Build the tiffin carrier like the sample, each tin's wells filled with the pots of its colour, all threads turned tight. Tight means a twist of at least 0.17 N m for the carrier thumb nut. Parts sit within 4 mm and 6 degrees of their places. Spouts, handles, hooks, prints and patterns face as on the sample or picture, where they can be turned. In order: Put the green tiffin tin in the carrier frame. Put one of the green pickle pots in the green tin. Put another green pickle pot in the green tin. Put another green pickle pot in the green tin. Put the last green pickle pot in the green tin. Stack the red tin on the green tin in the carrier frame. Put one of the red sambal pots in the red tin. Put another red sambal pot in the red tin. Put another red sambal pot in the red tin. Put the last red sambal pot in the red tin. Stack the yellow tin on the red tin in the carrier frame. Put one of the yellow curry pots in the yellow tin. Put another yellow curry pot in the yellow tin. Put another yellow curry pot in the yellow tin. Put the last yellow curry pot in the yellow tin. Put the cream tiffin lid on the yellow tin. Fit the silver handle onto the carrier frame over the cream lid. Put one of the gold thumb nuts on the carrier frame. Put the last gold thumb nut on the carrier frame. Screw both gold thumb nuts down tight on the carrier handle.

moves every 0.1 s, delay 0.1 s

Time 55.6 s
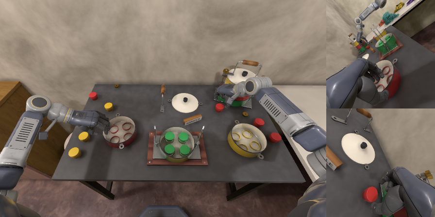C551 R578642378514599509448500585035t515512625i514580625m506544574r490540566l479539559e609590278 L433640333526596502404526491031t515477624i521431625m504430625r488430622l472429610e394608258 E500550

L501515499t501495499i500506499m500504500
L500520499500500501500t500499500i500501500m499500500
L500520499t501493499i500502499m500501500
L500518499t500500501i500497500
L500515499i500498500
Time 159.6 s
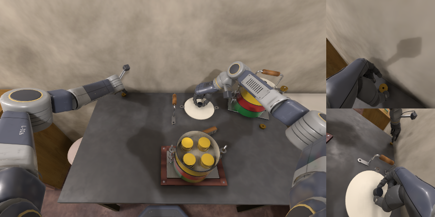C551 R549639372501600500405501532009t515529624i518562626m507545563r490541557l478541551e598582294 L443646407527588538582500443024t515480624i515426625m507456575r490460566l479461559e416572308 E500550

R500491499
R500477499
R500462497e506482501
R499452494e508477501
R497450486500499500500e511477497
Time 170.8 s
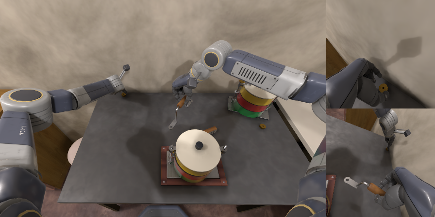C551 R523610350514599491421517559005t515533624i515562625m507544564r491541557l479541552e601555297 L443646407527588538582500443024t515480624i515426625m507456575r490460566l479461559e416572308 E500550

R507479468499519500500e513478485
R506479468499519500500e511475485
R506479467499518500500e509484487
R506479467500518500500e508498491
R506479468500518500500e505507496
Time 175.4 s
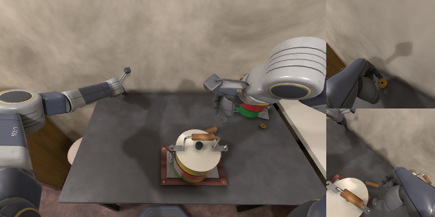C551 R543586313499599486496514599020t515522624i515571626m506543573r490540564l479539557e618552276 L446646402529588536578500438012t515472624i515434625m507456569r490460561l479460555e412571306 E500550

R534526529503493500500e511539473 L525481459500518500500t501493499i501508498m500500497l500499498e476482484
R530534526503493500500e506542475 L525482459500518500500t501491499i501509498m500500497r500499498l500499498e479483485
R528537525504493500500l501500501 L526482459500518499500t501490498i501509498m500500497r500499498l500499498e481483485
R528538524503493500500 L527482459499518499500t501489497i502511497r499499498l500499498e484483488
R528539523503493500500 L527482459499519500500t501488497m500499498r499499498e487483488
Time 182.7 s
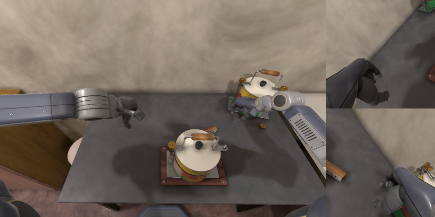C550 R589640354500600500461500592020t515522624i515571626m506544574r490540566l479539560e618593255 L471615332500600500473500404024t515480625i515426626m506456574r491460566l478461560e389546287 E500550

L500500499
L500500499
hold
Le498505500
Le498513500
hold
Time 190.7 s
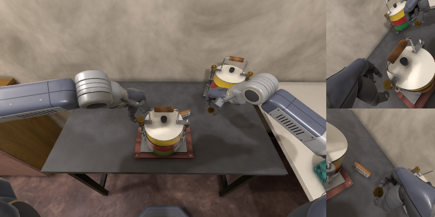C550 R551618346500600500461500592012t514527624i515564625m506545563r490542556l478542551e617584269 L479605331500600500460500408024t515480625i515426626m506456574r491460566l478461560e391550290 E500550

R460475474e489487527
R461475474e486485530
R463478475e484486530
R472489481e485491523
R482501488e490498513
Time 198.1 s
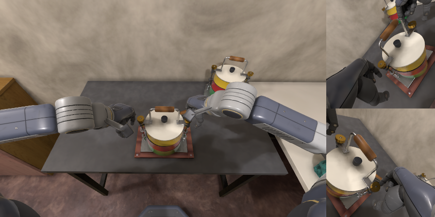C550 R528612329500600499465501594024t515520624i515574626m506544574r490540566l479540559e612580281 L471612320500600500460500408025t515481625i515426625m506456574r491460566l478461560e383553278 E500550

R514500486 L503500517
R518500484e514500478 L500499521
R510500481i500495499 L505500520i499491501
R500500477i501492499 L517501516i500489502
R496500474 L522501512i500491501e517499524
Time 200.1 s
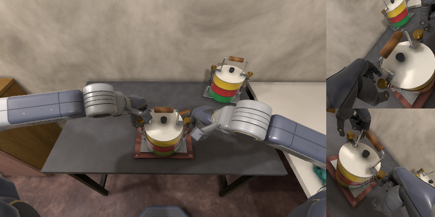C551 R532613317500600500466500594023t515520624i516572625m506544574r490540566l479540559e615582274 L480613331500600500460500408026t515480625i515423625m506456574r491460566l478461560e391555291 E500550

R488499540i499503500e485494529 Li500503500
R474500528e478496536
R471501508
R481500497
hold
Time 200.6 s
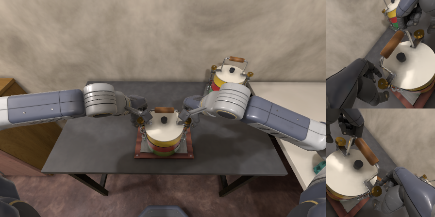C551 R526613329500600499465501594024t515520624i515574625m506544574r490540566l479540559e610580283 L480613331500600500460500408025t515481624i515426625m506456574r491460566l478461560e392554291 E500550

hold
hold
L500500500
hold
L500500499
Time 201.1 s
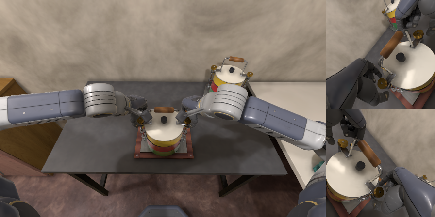C551 R525613329500600500465500594024t515520624i515574625m506544574r490540566l479540559e609580285 L480613331500600500460500408025t515481624i515426625m506456574r491460566l478461560e392554291 E500550

L500500499
R500499499
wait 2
R500499499 L487499501
R500498499 L474499499
L471499480500500499500e476498465
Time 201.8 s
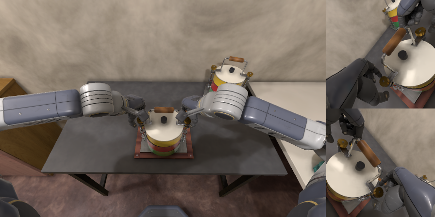C551 R525613329500600500465500594024t515520624i515574625m506544574r490540566l479540559e608580285 L476613332499600500460500408025t515481624i515426625m506456574r491460566l478461560e390555289 E500550

R499499498 L478499461e478498464
R499500495 L499499463e493498488
R502500492 L517499479e510501516
R512500491 L515500503e511502519
R521501490 L503500519e506500508
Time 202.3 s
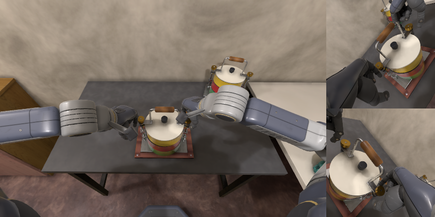C550 R526613328500600500465500594024t515520624i515574625m506544574r490540566l479540559e609580285 L474613319501600500460500408024t515481625i515426625m506456574r491460566l478461560e384554281 E500550

R518500485i500498500 L499500521
R510500481i500494500 L505501519i500492501
R500500476i501492500e504499493 L517500515i500491501
R496500474500499500500i502491500 L522500511i500492501
R506499486 L505499508
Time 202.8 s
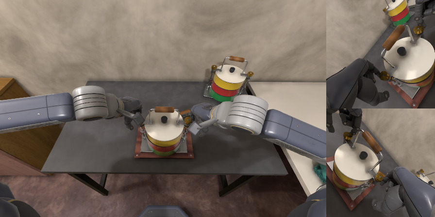C551 R531613318500600500466500594025t515520624i514575626m506544574r490540566l479540559e615581276 L477612329500600500460500408025t515480625i515424625m506456574r491460566l478461560e388554286 E500550

R518499506i501499500 L481499505i500501500
R506499528i500502500 L472499484i500503500e478497468
R487500540 L477500463e479496465
R473500525 L497500466
R473499501 L516500481
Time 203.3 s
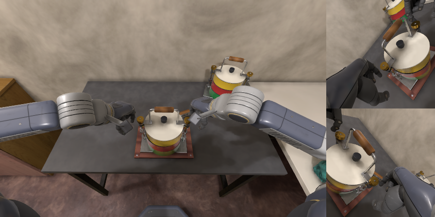C550 R531613329500600500465500594024t515520624i515574626m506544574r490540566l479540559e614581277 L469613322500600500460500408025t515481625i515425626m506456574r491460566l478461560e383554278 E500550

R493499489e497499505 L515499501
R514500487e512499484 L503499517
R518500484 L500499521
R510500481 L506500519
R500500476i502492499 L518500515i500492500
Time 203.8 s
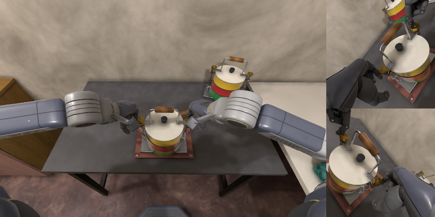C550 R532613324500600501466499594027t515520624i513580626m506544574r490540566l479540559e614581278 L473613326500600500460500408021t515481624i515432625m506456574r491460566l478461560e385554283 E500550

R496500474i503491499 L522500511i500492500
R506500486 L505500509e504498506
R518499506i500499500 L481499506i501500500
R506499527i499502500 L471499484i500502500
R487499539i499502501e486494529 L477500463i500503500
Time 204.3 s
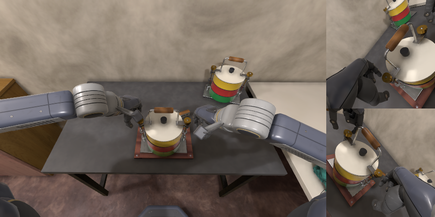C550 R535613320500600500466500594023t515519624i516572625m506544574r490540566l479540559e617582271 L473613330500600500460500408026t515480625i515423625m506456574r491460566l478461560e387555286 E500550

R473500525e480493537 L498500466
R473500502i500501500 L516500481
R493500489 L514499501
R514499487 L503499517e504496507
R518499484 L501499521
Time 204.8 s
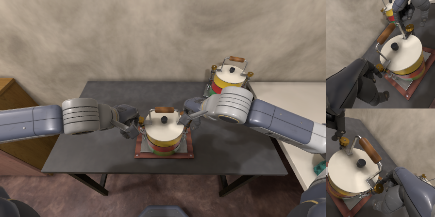C551 R528613326500600500465500594026t515520624i515577625m506544574r490540566l479540559e611580283 L473613321500600500460500408023t515481625i515430625m506456574r491460566l478461560e385555281 E500550

R511500480i500494500 L506500519i499494501
R501500476i501492500 L517500515i500492501
R495500475i502491500 L522500511i500493501
R506500487i502494500 L505500509
R519499506i501499500e512497480 L481499506e488497484
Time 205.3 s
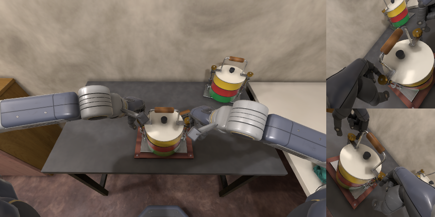C551 R531613316500600500465500594023t515520624i515572625m506544574r490540566l479540559e614582276 L479613329500600500460500408025t515480625i515424626m506456574r491460566l478461560e390555288 E500550

R507499527i500502500e501494502 L472499484i500502500e478496468
R487499539e485494529 L477499462i500503500e478498465
R473500524e478496536 L497500465e494500487
R473499502 L516500481
R493500490 L515500502
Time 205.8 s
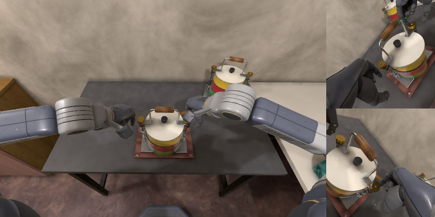C550 R528613329500600500465500594024t515520624i515573625m506544574r490540566l479540559e613580281 L471613319501600500460501408024t515481625i515426626m506456574r491460566l478461560e383554278 E500550

R514499487 L503499517
R518499483 L500499520
R511500480 L506500519i500494500
R500500476i501492499 L517500518i500492500e515499522
R495500475i502492499 L524500516
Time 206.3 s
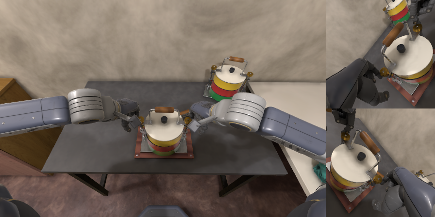C550 R532613321500600501466500594026t515520624i514577625m506544574r490540566l479540559e615581277 L474613328500600500461500408023t515481625i514428625m506456574r491460566l478461560e386555284 E500550

R506500487i502494500e507498488 L518500508i501497500
R519500506i501499500 Li500501500
R508499527i500501500
R487499539i500502500 Li500502500
R474500528
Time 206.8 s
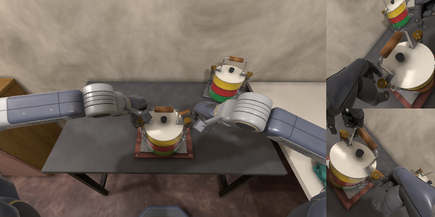C550 R534613325500600500465500594023t515520624i515572625m506544574r490540566l479540559e616581273 L480613331500600500460500408025t515481624i515425625m506456574r491460566l478461560e391555291 E500550

R471500508e481496530
R481500497 L500499499
hold
L501499498
hold
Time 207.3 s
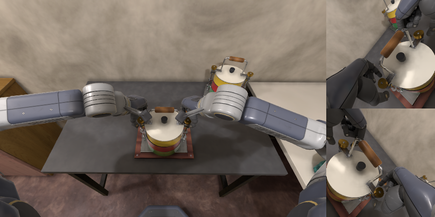C550 R525613329500600500465500594024t515520624i516573625m506544574r490540566l479540559e609579286 L480613331500600500460500408025t515481624i515426625m506456574r491460566l478461560e392555291 E500550

L498500500
R500499500 L487500502
R500498499 L476499499
L472499480e477496467
L478499461
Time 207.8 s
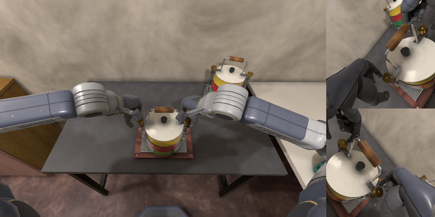C551 R525613329500600500465500594024t515520624i516573625m506544574r490540566l479540559e609579285 L473613330500600500460500408025t515481624i515426625m506456574r491460566l478461560e387555286 E500550

R500500495 L499499463
R502500493 L518499479500500501500
R512501492 L515500503
R521501490 L502500519
R519500485 L499500521e503497504
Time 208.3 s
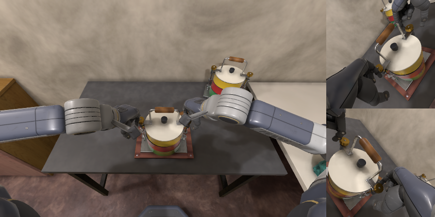C551 R528613327500600500465500594026t515520624i515577625m506544574r490540566l479540559e611580283 L474613321500600500460500408022t515481625i516431624m506456574r491460566l478461560e385555282 E500550

R510499480i500495500 L505500519
R500499476i501494500e504499494 L518500515i499490502
R496500476i501495500 L523500512i500491502
R507500488 L506500509i501496501
R519499506i500499500 L481499506500500500500i501500500
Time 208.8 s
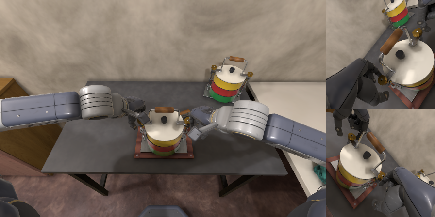C551 R531613316500600500465500594024t515520624i515573625m506544574r490540566l479540559e615581275 L479613330500600500460500408026t515480625i515423626m506456574r491460566l478461560e390554289 E500550

R507499527i500501500 L471498484i500503499
R487499539e486494528 L477499462e479498464
R473499525e479493537 L498500465e493498489
R472499502e481497529 L516501480i500501500e510500515
R493500490e497501505 L514500502
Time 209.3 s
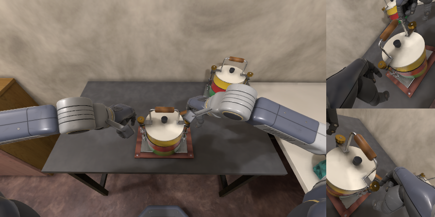C550 R528613329500600500465500594024t515520624i515574625m506544574r490540566l479540559e613579281 L472613320500600500460500408025t515481624i515425625m506456574r491460566l478461560e383555278 E500550

R515500487 L503499518
R518499484 L501499521
R510500480 L506500518i499493501
R500500476i501494499 L517500515i499490501
R497500476i501495500 L523500512i500491501
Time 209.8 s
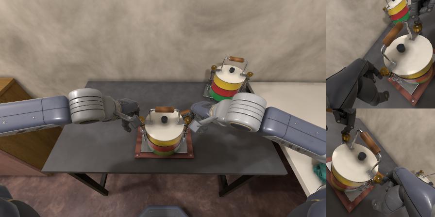C550 R532613321500600501466500594026t515520624i514577625m506544574r490540566l479540559e615580276 L474613328499600500461500408023t515481625i514429625m506456574r491460566l478461560e387555284 E500550

R507500488i502496500 L506499510i501495500e506498507
R519500506i500499500 L482499506i501500500e488496484
R507499527i500501500e502494501 L472499483i500502500e477498467
R487499539 L476499462i500504500e478499464
R473499524 L497500466i500503500
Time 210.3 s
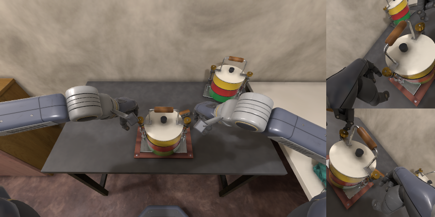C550 R534613325500600500465500594024t515520624i515573625m506544574r490540566l479540559e617580273 L470613326500600500460500408025t515481624i515424626m506456574r491460566l478461560e385554283 E500550

R472499502 L516500481
R493500490 L515500501
R514500487 L503500517
R518500484 L501499520
R510500480e512501482 L506500519i499493501e508498511
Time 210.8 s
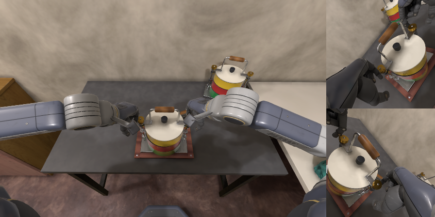C550 R530612325500600501466500594027t515520624i515579626m506544574r490540566l479540559e613579280 L473612323500600500460500408021t515481625i516433625m506456574r491460566l478461560e385555282 E500550

R500500476i501493500e505500492 L517500519i499491501
R496500476e501500498 L524500516i500491501
R507500487i502496500 L518500508i501495500
R519499506i500499500 L506500502i501500500
R507499527i500501500 Li500502500
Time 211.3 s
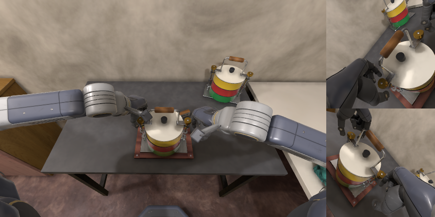C551 R534613317500600500465500594023t515520624i515572626m506544574r490540566l479540559e616580273 L480613331500600499460499408026t515480625i515423626m506456574r491460566l478461560e392555291 E500550

R487499540 Li500503500
R474500528e479494537 L499500501
R471500508e481495530
R482500497
R494499496
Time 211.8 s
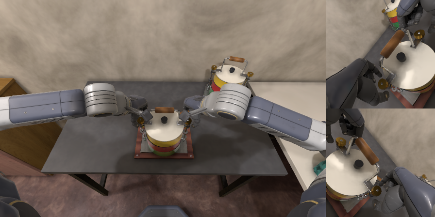C551 R526613329500600500465500594024t515520624i515573626m506544574r490540566l479540559e611579283 L480613331500600500460500408025t515481624i515425626m506456574r491460566l478461560e392555291 E500550

R500499497
hold
L498500500
L486499501
R500499499 L475498499
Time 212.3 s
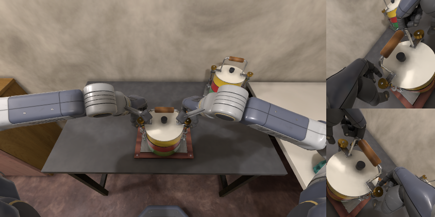C551 R525613329500600500465500594024t515520624i515573626m506544574r490540566l479540559e609579285 L479613331500600500460500408025t515481624i515425626m506456574r491460566l478461560e392555291 E500550

R499498498 L472498480
L478499461e478498465
R499499496 L499499464e493498489
R502500493 L518500479e510500517
R512501492499499501500 L515500502e510500518
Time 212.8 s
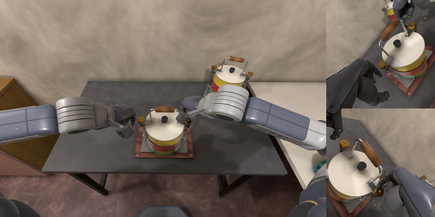C550 R525612329500600500465500594024t515520624i515573626m506544574r490540566l479540559e610579286 L470612320500600500460500408025t515481625i515425626m506456574r491460566l478461560e383555278 E500550

R521501490 L502500519e503500506
R519500485500500500500 L500499522e504500506
R510500480i500495499 L506500519e508502512
R500500476i501493499 L517500514i499491501e516500521
R496500475i502493499 L523499511i500492501
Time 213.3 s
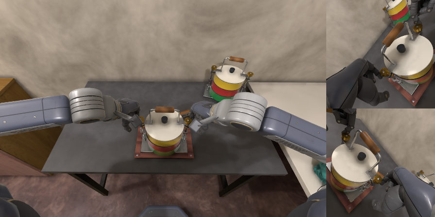C550 R532612321500600500465500594026t515520624i514577625m506544574r490540566l479540559e616580276 L474612328499600500461500408023t515481625i515429625m506456574r491460566l478461560e387554285 E500550

R507500487 L507499508i501496500
R519500506i501500500e511498479 L484499506i501500500
R507499527i500502501e500495501 L476499493i500502500
R488499540e486494528 L480500480i500503500
R482500529 L488501478
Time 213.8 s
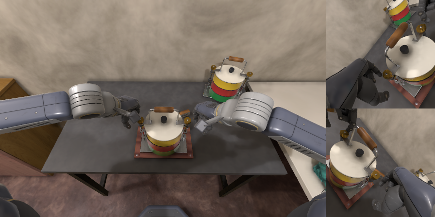C550 R534613325499600500465500594024t515520624i516574625m506544574r490540566l479540559e617580272 L472612329500600500460500408025t515481624i515424626m506456574r491460566l478461560e386555285 E500550

R488500508 L495500483
R495499493 L505499490
R500499486 L513499499
R505499480 L515499512
R509500477 L512499521
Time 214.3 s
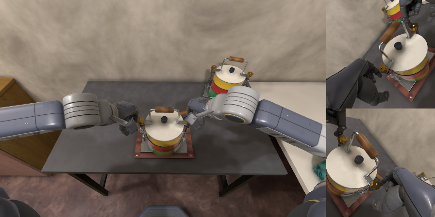C550 R530613326500600500465500594025t515520624i515576626m506544574r490540566l479540559e613579280 L473613324499600500460500408023t515481625i515429625m506456574r491460566l478461560e385555282 E500550

R512500480 L509500520e511499514
R512500488i502493499e510499483 L504500514i501497500e505498507
R508499501i500497499 L498499507i500499500
R499499512i500499500 L493499500
R490500521i500501500 L488500489i500501500
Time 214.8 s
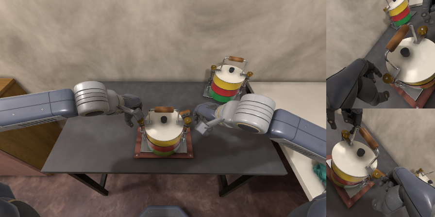C550 R535613322499600500465500594024t515520624i515573625m506544574r490540566l479540559e617580272 L474612332500600500460500408025t515481625i515425626m506456574r491460566l478461560e388555287 E500550

R486500524i500501500 L486500479i500501500
R488499515 L489499476
R493499503 L495499480
R497499493 L505499490e501498503
R500500487 L512500501e509497515
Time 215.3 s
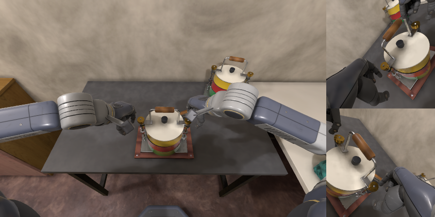C550 R530613329500600500464500593024t515520624i515574625m506544574r490540566l479540559e613579280 L470612323500600500460500408024t515481625i515426626m506456574r491460566l478461560e383555279 E500550

R505500481 L514500513
R509500477 L512500521
R511500480e511500482 L510500520i500494501
R512500488i502494500e510498483 L504499514i500496500
R508499502i500498500 L498499506
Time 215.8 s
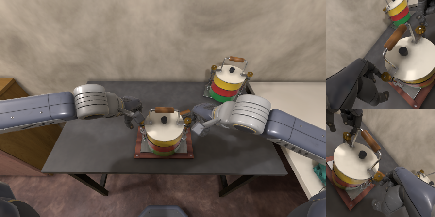C551 R534613320499600500465500594025t515520624i515574625m506544574r490540566l479540559e616580273 L475613330500600500460499408024t515481625i515426626m506456574r491460566l478461560e388555286 E500550

R500499512 L493499499i500500499
R491500521 L488500489i500501500
R486500523i500501500 L486500479
R488499515 L489500477e489498482
R492499503 L495499481e493497489
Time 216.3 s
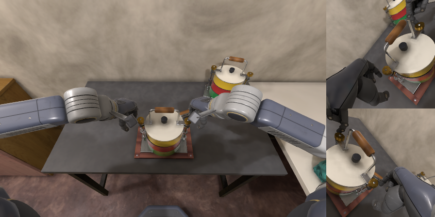C551 R531613329500600499464500593024t515520624i515574625m506544574r490540566l479540559e614580277 L471613326500600500460500408024t515481624i515426625m506456574r491460566l478461560e385556281 E500550

R497499494 L505499490e502500503
R500500487e502499498 L512499500e509500516
R505500481e506499490 L514500513e513500520
R509500477e510501483 L512500521e513500519
R512500480i501495500 L509500520i500495501e510501514
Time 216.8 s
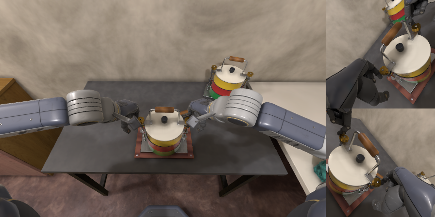C550 R532613324500600500465500594027t515520624i514579625m506544574r490540566l479540559e614579278 L474613326500600500461500408022t515481625i515430625m506456574r491460566l478461560e386555283 E500550

R512500487i502493500 L506499513i500496501
R507499501 L510499505i500499500
R499499512i500499500 L516500499
R492500522i500501500 L512501499
R486500524
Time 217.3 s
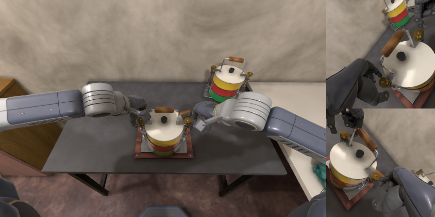C550 R534613324499600500465500594024t515520624i515573625m506544574r490540566l479540559e617580273 L480613331500600500460500408024t515480625i515426625m506456574r491460566l478461560e391556291 E500550

R479500514
R475500502
R483499497
R494499498
hold
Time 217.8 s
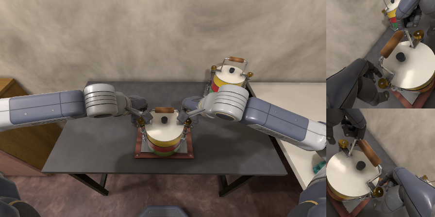C550 R525613329500600500465500594024t515520624i516574625m506544574r490540566l479540559e610580284 L480613331500600500460500408024t515480625i515426625m506456574r491460566l478461560e392556291 E500550

hold
hold
hold
R509499499e507497493
R517499499e512496486 L500499499
R514499495e509499487
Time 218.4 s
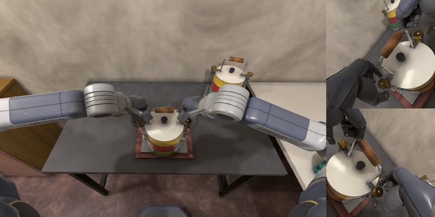C551 R527613329500600500465500594024t515520624i516574625m506544574r490540566l479540559e611579283 L480613331500600500460500408024t515480625i515426625m506456574r491460566l478461560e392556291 E500550

R505498488
R504499480
R508500476500501499500
R511500480
R511500488500499500500i501493500
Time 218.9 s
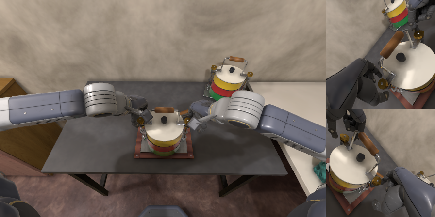C551 R532613322500600500466500594027t515520624i514579626m506544574r490540566l479540559e615580276 L480613331500600500460500408024t515480625i515426625m506456574r491460566l478461560e392556291 E500550

R507500502
R500500513i500499500
R492500521e492494518
R487499523i500501500
R488499515
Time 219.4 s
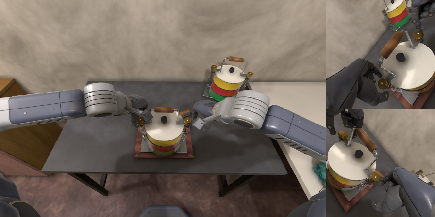C550 R534613325500600500465500594024t515520624i515573625m506544574r490540566l479540559e616579275 L480613331500600500460500408024t515480625i515426625m506456574r491460566l478461560e392556291 E500550

R492499504
R496499494
R499499487
R504500480
R509500476
